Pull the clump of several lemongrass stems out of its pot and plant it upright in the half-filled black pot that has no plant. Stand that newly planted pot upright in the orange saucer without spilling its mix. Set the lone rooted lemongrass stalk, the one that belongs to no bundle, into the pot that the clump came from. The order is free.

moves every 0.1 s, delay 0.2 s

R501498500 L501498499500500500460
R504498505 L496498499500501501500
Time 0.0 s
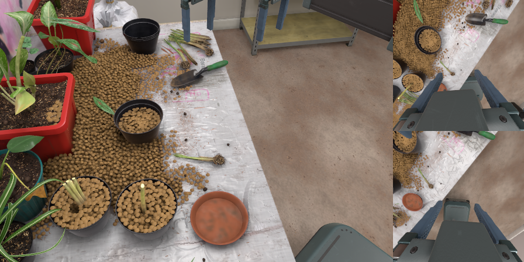C548 R559627461500600500573500568080e581564448 L509627460501600499573500568080e526564441

R510498513 L487498499499502502500
R517498524 L477498499498503504500
R523498534 L468498498497504505500
R527498538 L463497498496504505500
R528498538 L461497498496505506500
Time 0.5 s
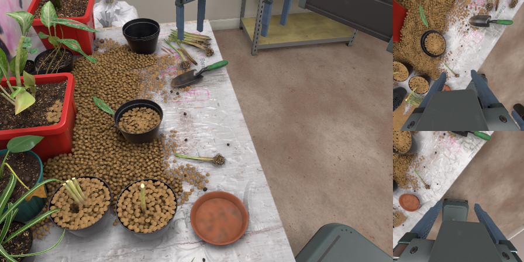C548 R564627469500600500573500568080e584564453 L501627459497600497575504566055e522564442

R530498537 L462496497496505506500
R532498536 L463496497496505506500
R530498532 L466496498497505505500
R525498526 L471496498497504504500
R519498519 L478496497497503504500
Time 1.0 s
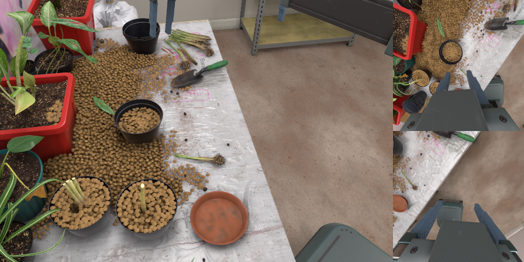C548 R581627490500600500573500568080e598564471 L479626458486599491580517558040e508564446

R514498513 L486496498498502503500
R509498507 L492497499
R504498503
hold
hold
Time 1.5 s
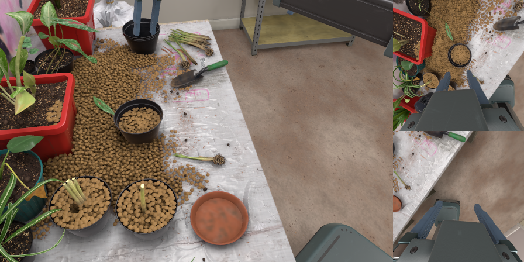C548 R589627498500600500573500568080e606564479 L470625458481597488581522554040e500564448

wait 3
R501501499 L501500499
R501505499e500507500 L501504499e499507501
R501509499e499511500 L501509499e499511501
R501514499e499515501 L501513500e499515501
R500518499e499519501 L501517500e499519501
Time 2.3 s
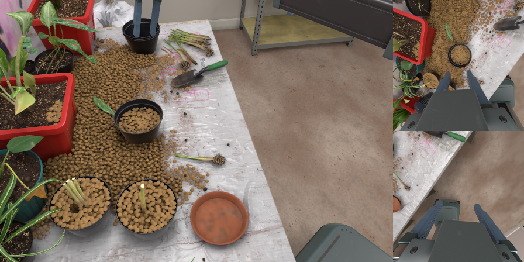C548 R589629498500600500573500568080e606566479 L470627458481597488581522554040e500566448

R500521500e499521501 L500521499e498521501
R501525500e500522501 L500524499e497522500
R501525499e500521500 L501525499e497521500
R501526499e500521500 L501525499e498521500
R501526499e500521501 L501525499e498521501
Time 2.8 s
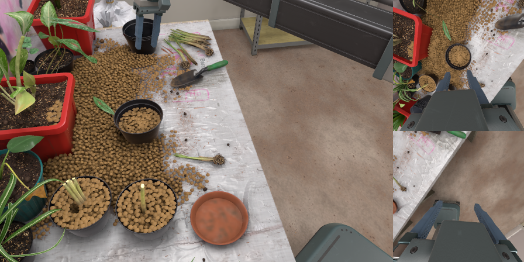C548 R588639499500600500573500568080e606576479 L470637458482598488581522554040e500576448

R501526500e500521501 L501524500e499521501
R501527500e499521501 L501526500e499521501
R501527499e499521500 L501526499e498521501
R501526499e499521500 L500525499e499521501
R500526499e499521500 L500525499e499521501
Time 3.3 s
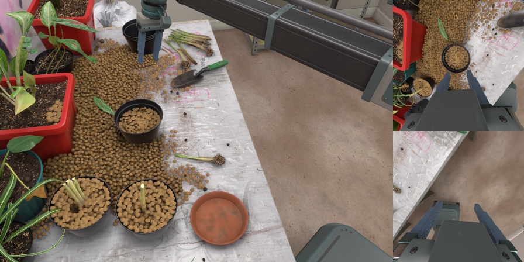C548 R589651499500600500573500568080e606588480 L470650458482598489582521554040e500588448

R500527499e499521501 L501525500e499521501
R501526499e500521501 L501525499e499521501
R501526500e500521501 L501525499e499521501
R501526500e499521501 L501525499e499521501
R501525499e499521500 L501524500e499521501
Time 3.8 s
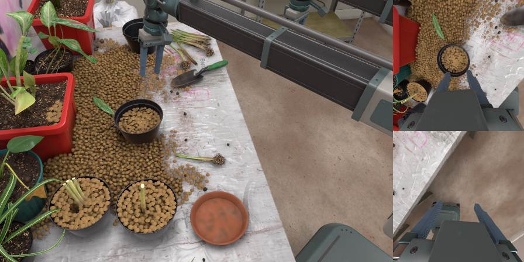C548 R589664498500600500573500568080e606601479 L470662458482598488582521554040e500601448

R501526499e500521500 L500525500e499521501
R500526500e499521501 L500525500e498521501
R500526500e499521501 L501525499e499521501
R501526499e500521500 L501524499e500521501
R501526499e500521500 L501525499e499521501
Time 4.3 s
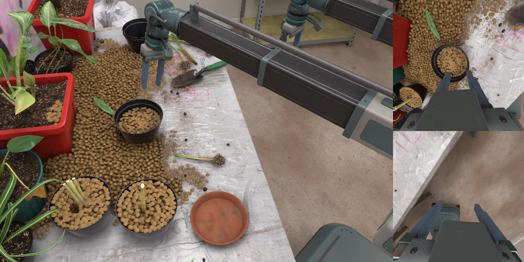C548 R589676499500600500573500568080e606613479 L470675458482598488582521554040e500613448

R501526499e500521501 L501525500e499521501
R501525500e499521501 L500524500e499521501
R500523500e499521501 L500522499e500521502
R500519500e499521501 L501518499e502521502
R501513499e500515500 L501512500e501515502
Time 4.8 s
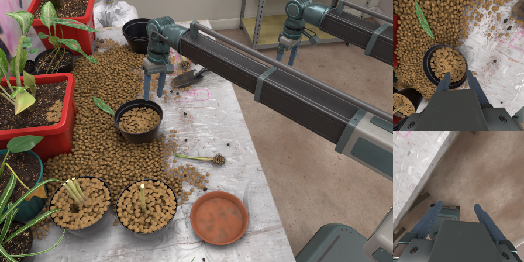C548 R589689498500600500573500568080e606626479 L470687458482598488582521554040e500626448

R501505499e500507500 L501505500e500507502
hold
hold
hold
hold
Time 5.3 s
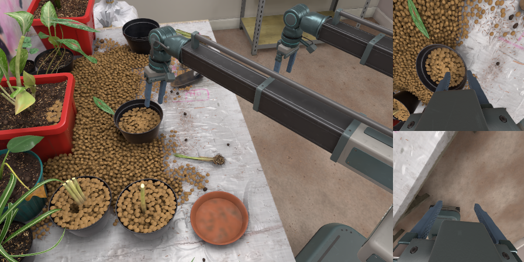C548 R589695498500600500573500568080e606632479 L470694458481597488581522554040e500632448

L507498499
L513498499
L511497499
hold
hold
hold
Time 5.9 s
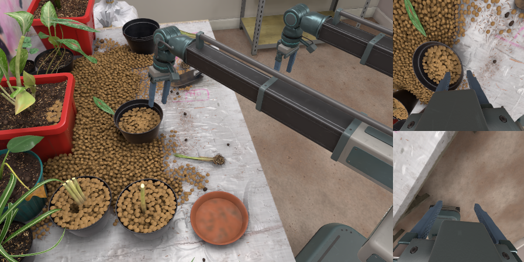C548 R589695498500600500573500568080e606632479 L474694458481597488581522554040e504632448

R501501499 L500500499
R501507499e500509500 L500507499e499509501
R500516500e500517501 L501515500e499517501
R500522500e499521501 L501521500e499521501
R501523500e500522500 L501522500e499522501
R501520499e500521500 L500520499e499521501
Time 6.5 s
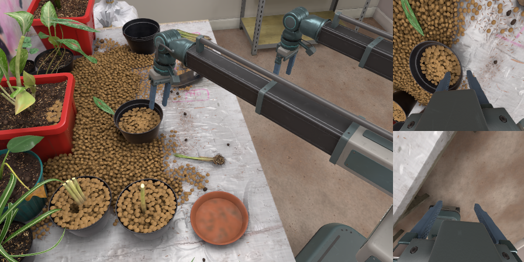C548 R589701499500600500573500568080e606639480 L474699458481597488581522554040e504639448

R501514499e500516500 L500514499e500516501
R500505499
hold
hold
R501498500
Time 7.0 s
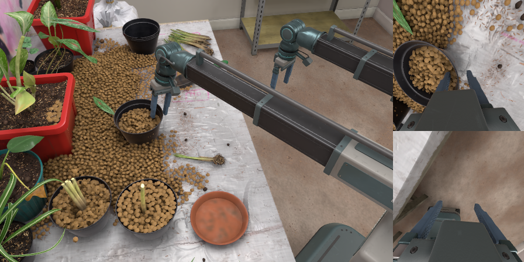C548 R589709498500600500573500568080e606646479 L474707458481597488581522554040e504646447

hold
hold
hold
hold
hold
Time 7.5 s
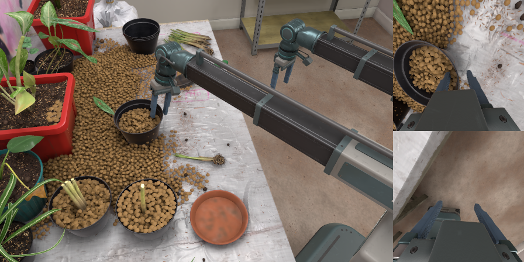C548 R589709498500600500573500568080e606646479 L474707458481597488581522554040e504646447

hold
hold
hold
hold
hold
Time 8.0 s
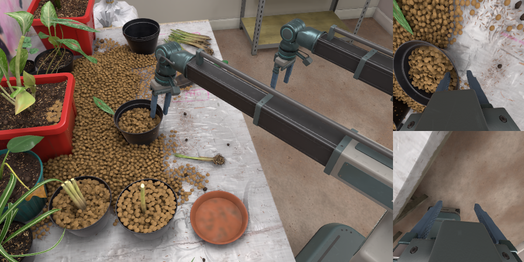C548 R589709498500600500573500568080e606646479 L474707458481597488581522554040e504646447

L501498500499500500494
hold
hold
hold
L500498499500500500494
